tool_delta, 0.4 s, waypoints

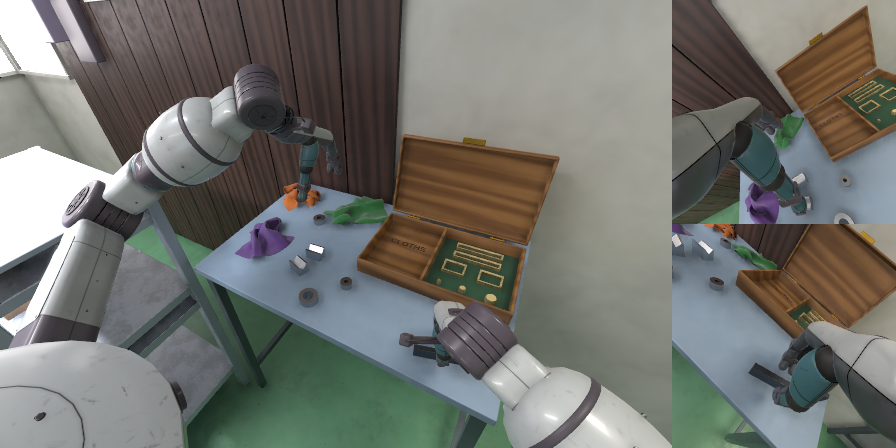R 183 651 375, 0 100 0, 27 0 96, 33, tips 21 31 153, 30 85 155, 6 85 154. L -67 375 656, 0 100 0, -52 0 -86, 119, tips 22 14 152, 30 -130 154, 6 -130 154. Base. Camera 1554, -5 61 79, 100 8 0

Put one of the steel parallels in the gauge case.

R499501521500501499499t500500500i500500500m500499500
